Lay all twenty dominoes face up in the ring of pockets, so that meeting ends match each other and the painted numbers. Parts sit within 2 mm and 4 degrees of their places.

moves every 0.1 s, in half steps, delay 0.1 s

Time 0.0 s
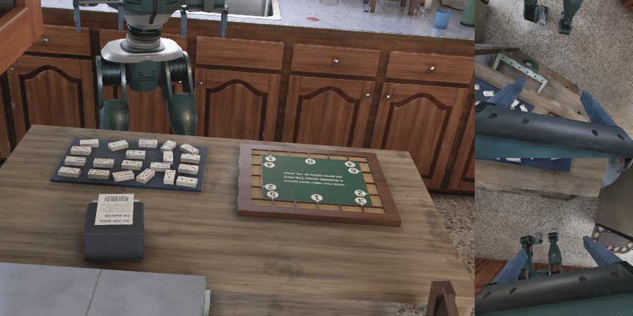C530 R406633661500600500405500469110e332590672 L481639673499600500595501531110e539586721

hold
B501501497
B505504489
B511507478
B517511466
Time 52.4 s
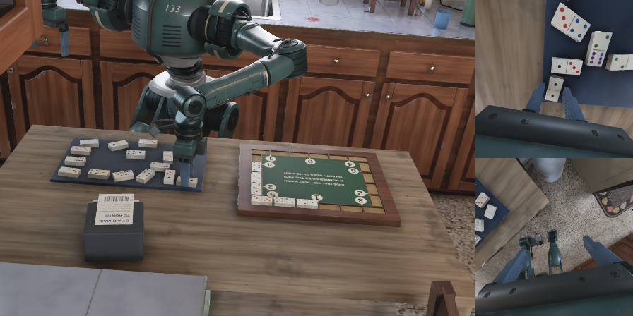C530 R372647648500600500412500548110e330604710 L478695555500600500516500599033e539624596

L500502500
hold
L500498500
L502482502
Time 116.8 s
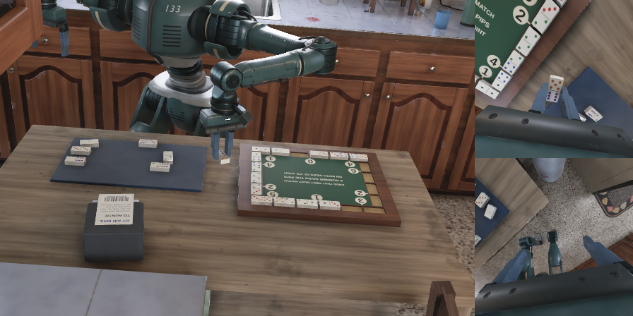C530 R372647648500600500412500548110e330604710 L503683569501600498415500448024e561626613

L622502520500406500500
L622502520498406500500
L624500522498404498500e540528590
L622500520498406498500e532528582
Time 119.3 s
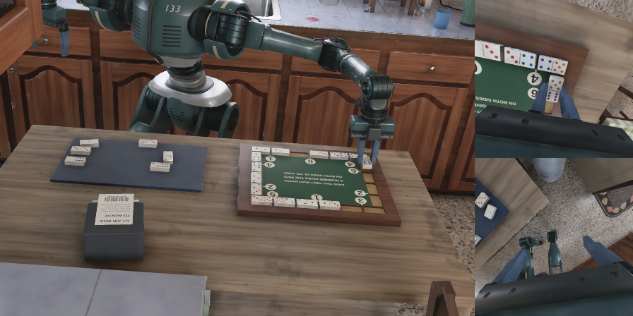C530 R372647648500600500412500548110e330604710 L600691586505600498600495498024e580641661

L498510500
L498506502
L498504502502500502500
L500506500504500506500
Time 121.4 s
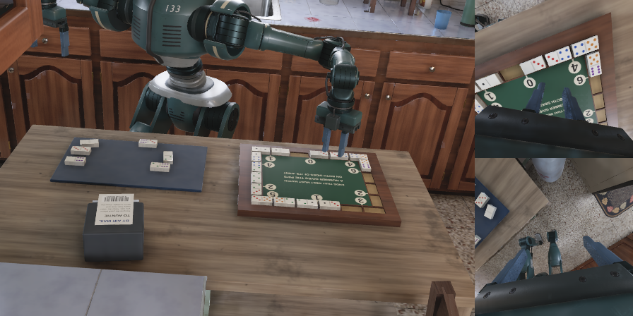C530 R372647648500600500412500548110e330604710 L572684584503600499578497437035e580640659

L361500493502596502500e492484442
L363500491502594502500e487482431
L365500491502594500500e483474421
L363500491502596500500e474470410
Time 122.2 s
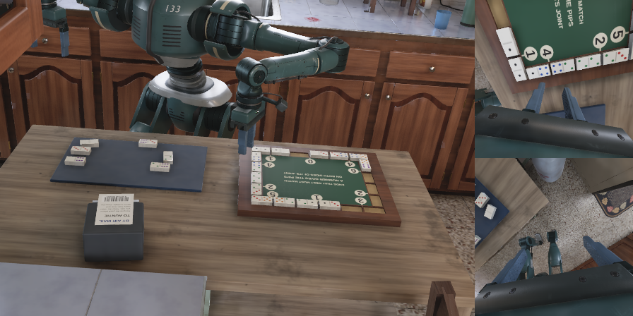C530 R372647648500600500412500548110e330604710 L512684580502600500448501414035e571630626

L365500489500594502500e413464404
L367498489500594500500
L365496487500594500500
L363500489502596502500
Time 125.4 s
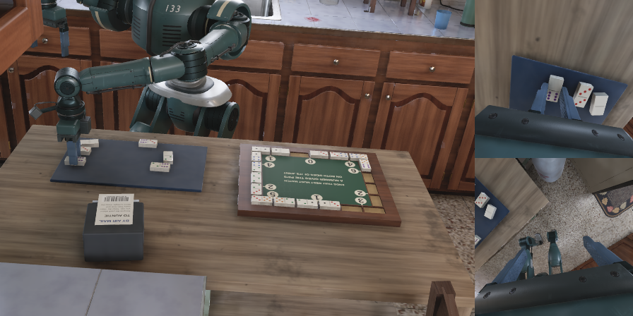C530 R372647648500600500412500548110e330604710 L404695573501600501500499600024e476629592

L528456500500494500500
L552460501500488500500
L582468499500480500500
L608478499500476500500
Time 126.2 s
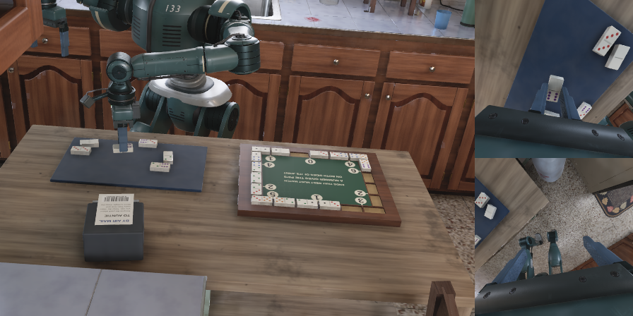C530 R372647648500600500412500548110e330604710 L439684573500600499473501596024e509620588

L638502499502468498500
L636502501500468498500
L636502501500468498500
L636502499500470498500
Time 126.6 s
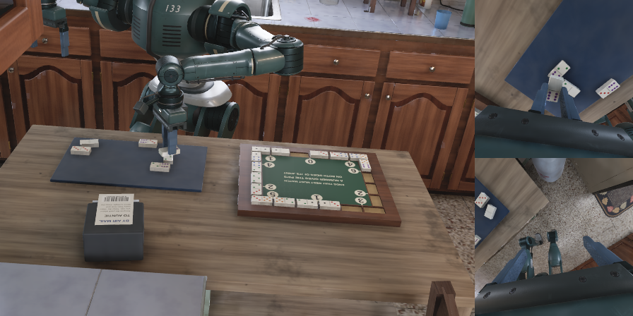C530 R372647648500600500412500548110e330604710 L469684573501600499450501587024e537621595

L636500499500470498500
L638500499500468498500
L636502499500468500500
L634502499498470500500
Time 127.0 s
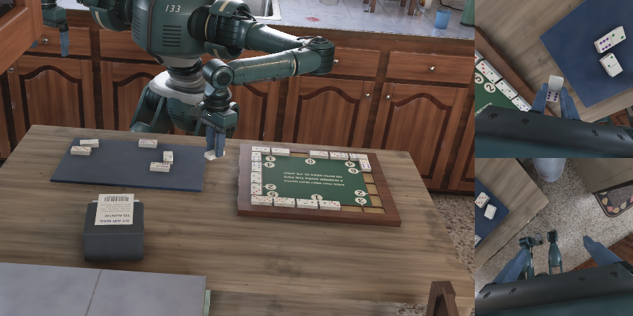C530 R372647648500600500412500548110e330604710 L499683573502600499432502573024e559626611

L636500499498470498500
L634500499500470498500
L636502497500468498500e537524578
L636502497498468498500e529526570
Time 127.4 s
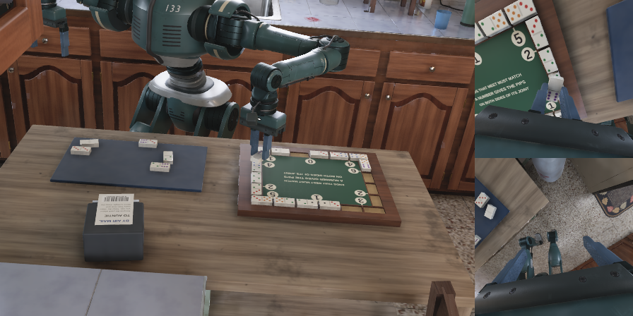C530 R372647648500600500412500548110e330604710 L532684572503600499415503552024e575632634

L634500497498470498500e522520563
L634500497500470500500e515514551
L636502497498468500500e511512541
L636504497498468498500e506512530
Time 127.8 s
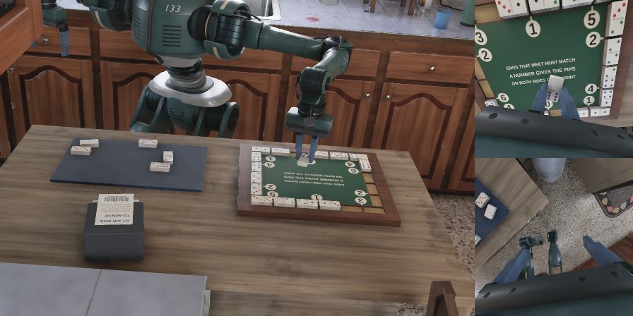C530 R372647648500600500412500548110e330604710 L558684572503600499406503534024e578635644

L634508497498470498500
L628510495498472498500
L614514496498474498500
L590514496498480498500
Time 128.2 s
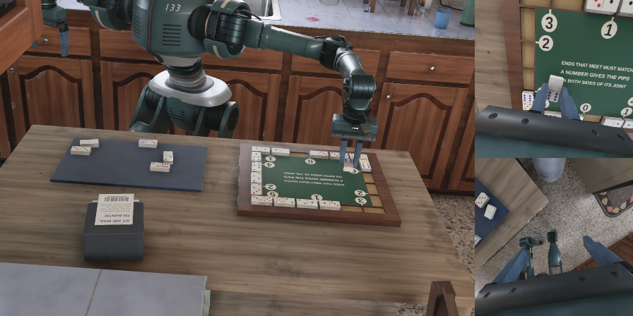C530 R372647648500600500412500548110e330603710 L589686572503600498401504510024e579635648

L562514496498486498500
L536514496498492498500e499504488
L516508497
hold
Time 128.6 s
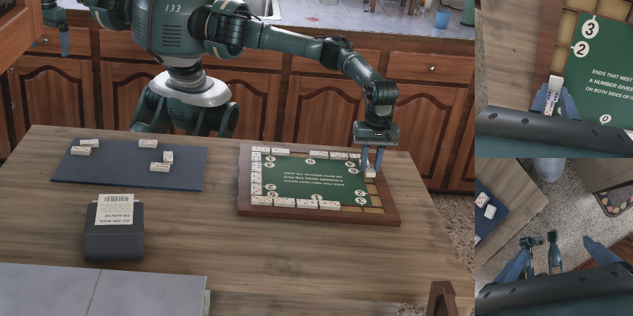C530 R372648648500600500412500548110e330604710 L599689572504600498400504503024e579635647

L500500498500500500500
hold
hold
hold
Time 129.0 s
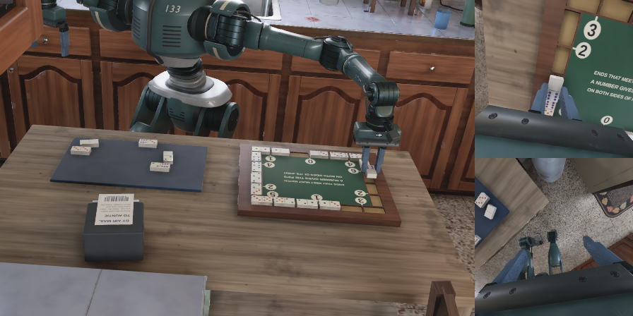C530 R372647648500600500412500548110e330604710 L599689572504600497400504503024e579636646

L498506502500498500500
L498514504
L498516504
L498514500
L498510500
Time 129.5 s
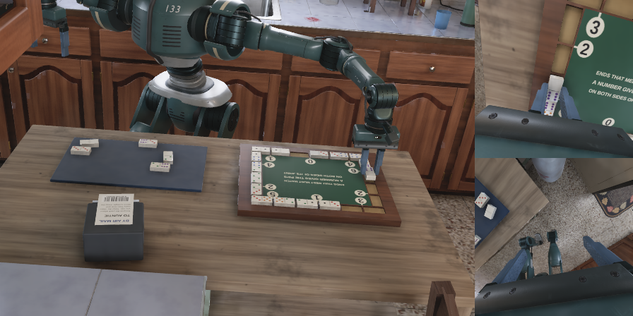C530 R372647648500600500412500548110e330604710 L599691572504600497400505502024e579636647

L498506502
L498504502502500504500
L498504500505500508500
hold
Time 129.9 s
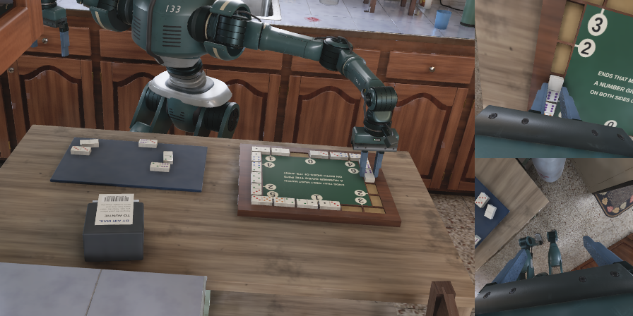C530 R372647648500600500412500548110e330604710 L599693573504600498400504502024e579636647

L498502498
hold
hold
L498502498500500500511
hold
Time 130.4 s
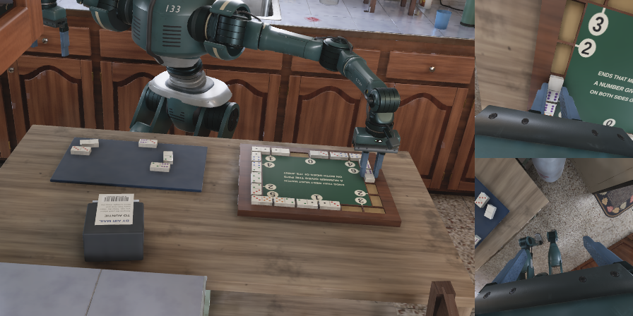C530 R372647648500600500412500548110e330604710 L599693573502600500400502502024e578635646

hold
hold
L502496500
L500486500
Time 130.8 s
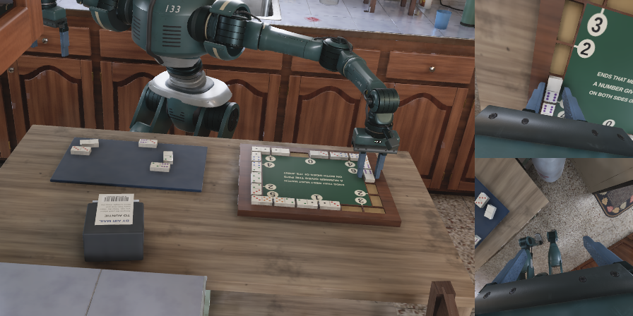C530 R372647648500600500412500548110e330604710 L598693572502600500400502502035e578635645

L494472502
L476466504500498500500
L454468505e503506510
L428476507502498500500e503508512
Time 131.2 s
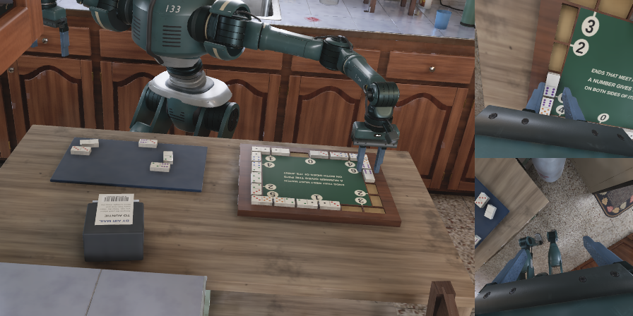C530 R372647648500600500412500548110e330604710 L596688573501600500400501502035e579635647

L404484508e503504512
L389490511500498500500e501508510
L379494514500496502500
L375498512500496502500
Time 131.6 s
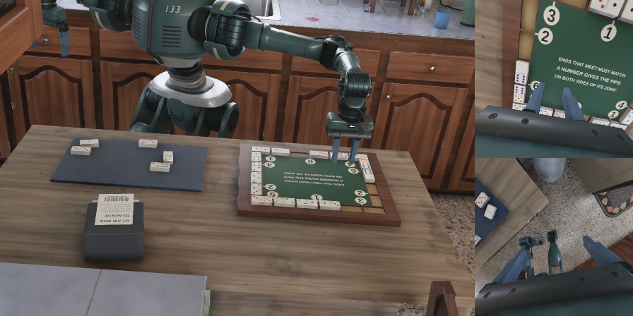C530 R372647648500600500412500548110e330604710 L577684574502600500400502500035e579637649

L375500512502496502500
L377500512e494496470
L377500512500496502500e492498464
L377500512
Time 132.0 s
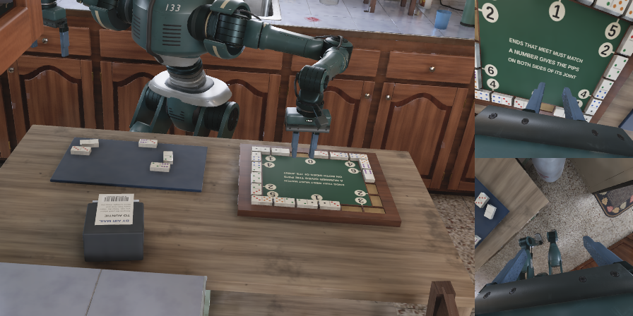C530 R372648648500600500412500548110e330604710 L547684577501600500400501497035e578636644

L374498510500496502500
L379500512
L379500512502498500500
L377500512500496500500
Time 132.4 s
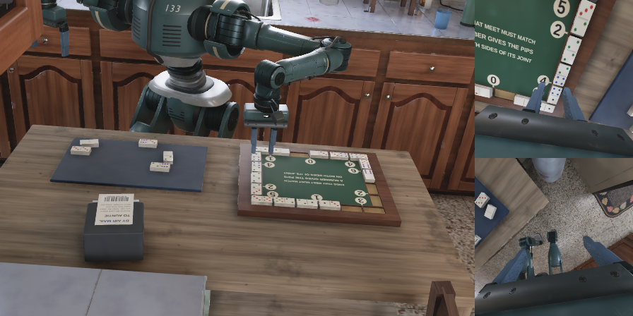C530 R372647648500600500412500548110e330604710 L523684579501600500400501495035e575632634

L378500510
L380500510500496502500
L378502510e424468415
L380508510500496502500e416470419
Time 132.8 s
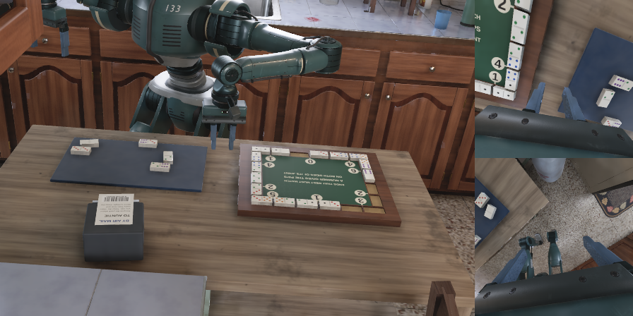C530 R372647648500600500412500548110e330604710 L493684582501600500400501492035e559625611

L384512510500496500500
L398518509
L420520505500498502500
L446520504
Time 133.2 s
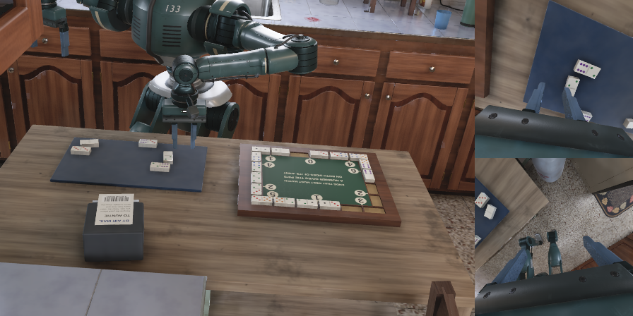C530 R372647648500600500412500548110e330604710 L471687584501600501400501491035e544622599

L466518502
L484512501
hold
hold
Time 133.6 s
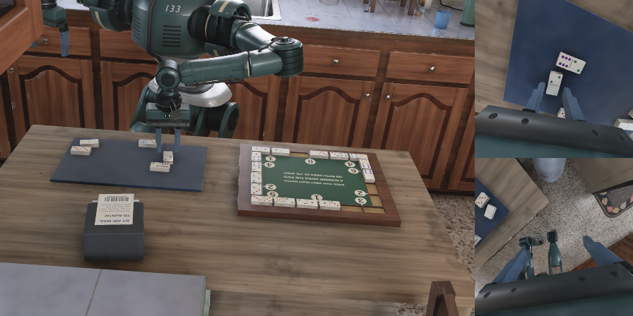C530 R372647648500600500412500548110e330604710 L463691585500600501401500490035e537622595

hold
hold
L502508496498498500500
L504514494
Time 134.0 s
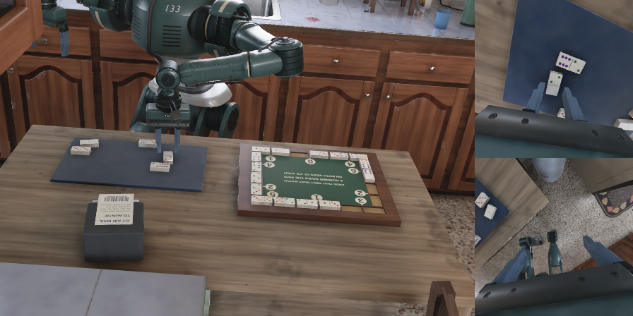C530 R372647648500600500412500548110e330604710 L463691584500600500401500489035e537623595

L502518496
L500518498
L500514500
L500506500500500500480
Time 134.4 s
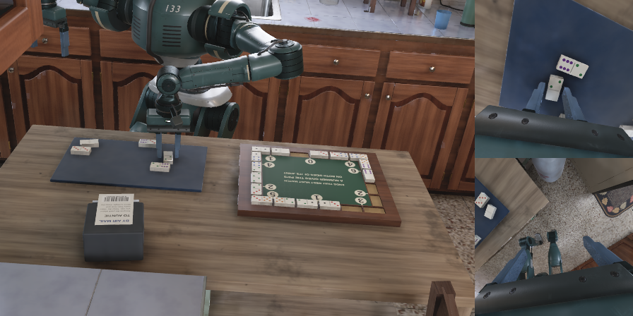C530 R372647648500600500412500548110e330604710 L463695584500600500401500489035e537624595

L500502500
hold
hold
L500498500
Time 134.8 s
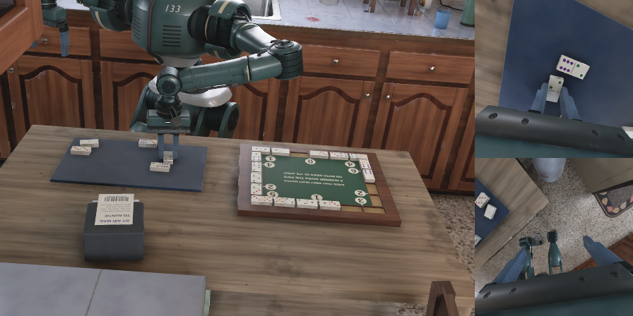C530 R372647648500600500412500548110e330604710 L463695584500600500401500489024e537624595

L502484500
L508466497
L524458494
L544460493500502498500
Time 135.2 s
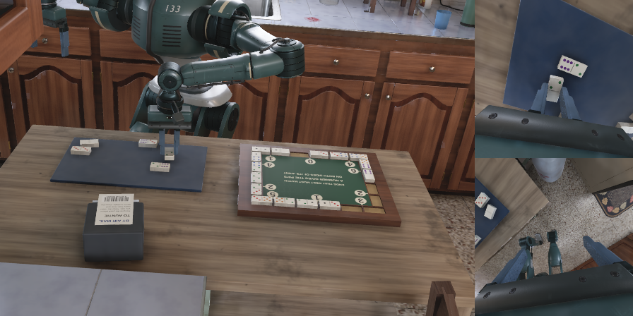C530 R372647648500600500412500548110e330604710 L465690583500600500401500489024e538623595

L571470487
L595480482500502500500
L613490478500504500500
L619496478500504498500
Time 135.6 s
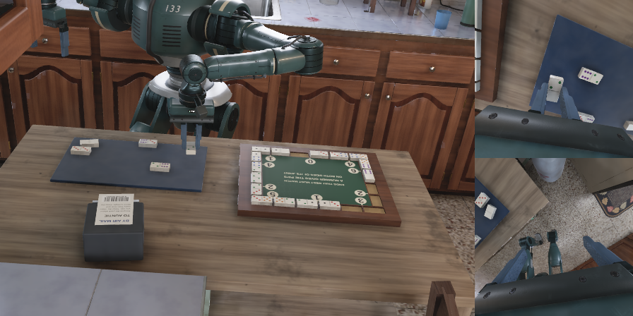C530 R372647648500600500412500548110e330604710 L482684580500600499400500491024e550623603

L621498478500504498500
L621500476
L623500476500504498500
L621502476
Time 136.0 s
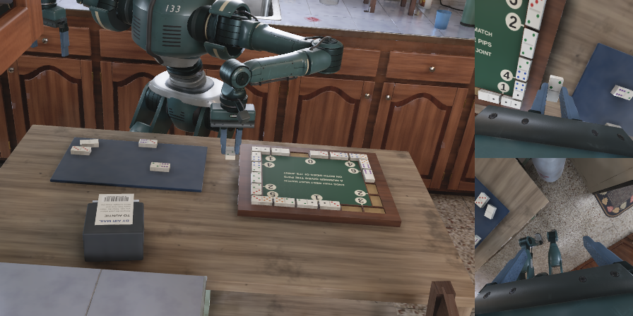C530 R372647648500600500412500548110e330604710 L508684575501600499400501493024e566628620

L623500476498504498500
L623500476498504498500e526520556
L621500476e519522547
L621502474500504498500e515516537
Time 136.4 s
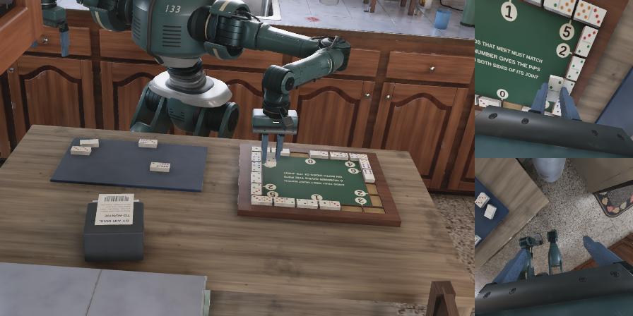C530 R372648648500600500412500548110e330604710 L535684570502600499400502496024e574632633

L621502476498504496500e510508527
L623502476498504496500e507504520
L623500474e503502508
L621502474500504498500e498502494
